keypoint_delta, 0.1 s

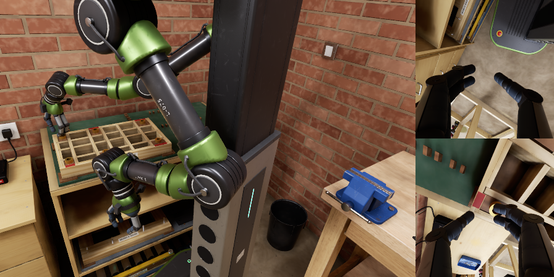R -600 571 996, -4 100 1, 88 4 -47, 33, tips 0 -27 145, 12 23 145, -12 22 145. L -222 679 602, -18 98 10, 85 21 -49, 32, tips 0 25 145, 12 -24 146, -12 -24 146. Base. Camera 1513, 3 49 87, 100 -7 0

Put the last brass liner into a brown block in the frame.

R501508501492500505508500496t500500500i500509504m500510504 L499500501500500499500500499t500500500i500500500m500500500 B500500500
